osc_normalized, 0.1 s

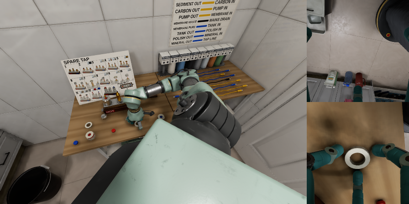R 336 -311 16, 0 0 -100, 3 100 0, 51, tips 0 -34 147, 29 17 147, -29 17 147. L 344 385 337, 0 0 -100, 0 -100 0, 142, tips 0 82 147, 71 -41 147, -71 -41 147. Base. Head -57 50. Camera 65 -64 651, 34 -54 -77, -84 -54 0

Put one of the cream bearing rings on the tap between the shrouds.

[0.000, 0.000, 0.000, 0.000, 0.000, 0.000, 0.28, 0.000, 0.000, 0.000, 0.000, 0.000, 0.000, 0.000, 0.000, 0.000, 0.000, 0.002, -0.001, 0.000, 0.000, 0.000, -1.00, 0.000, 0.000, 0.000, 0.000, 0.000, 0.000, 0.000, 0.000, 0.000, 0.000, 0.000, 0.000, 0.000, 0.000]
